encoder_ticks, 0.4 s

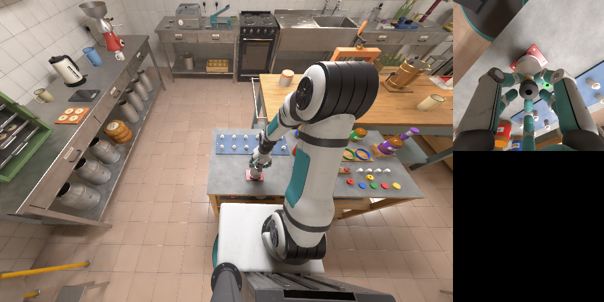R joints -2 27 131 1 22 5, 445 14 148, 0 0 -100, 100 -7 0, 42, tips 0 -29 146, 27 -9 146, 17 24 147, -17 23 146, -28 -9 146. Torso joints 805. Base. Camera 13 189 929, 55 2 -83, 3 -100 0
2028,2355,3535,2055,2303,2107,42,0,-29,146,27,-9,146,17,24,147,-17,23,146,-28,-9,146,805,0,0,2048

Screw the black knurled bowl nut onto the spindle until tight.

2027,2352,3539,2049,2297,1553,42,0,-29,146,27,-9,147,16,23,147,-17,22,146,-28,-9,146,805,0,0,2048
